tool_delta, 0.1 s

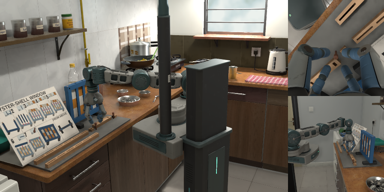R -296 649 1678, 0 100 0, -87 0 49, 44, tips 0 -32 157, 32 0 158, 0 31 157, -32 0 158. Base. Camera 1548, -1 30 95, 100 4 0

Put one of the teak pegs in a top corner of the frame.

R500501500500500500501t500501500i500500500m500500500r500500500 B500500500
